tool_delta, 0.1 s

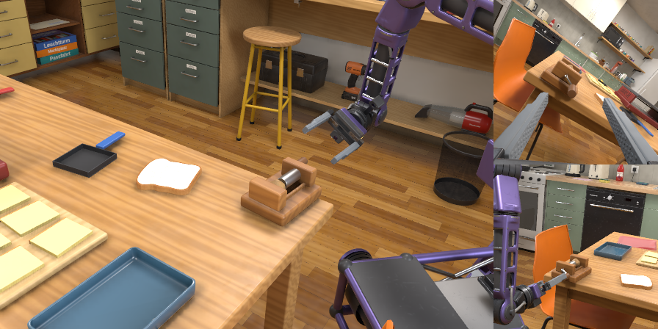R 186 463 889, -62 0 -78, -67 -51 54, 80. Camera 1258, 2 51 86, 100 -5 0

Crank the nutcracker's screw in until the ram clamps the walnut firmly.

done
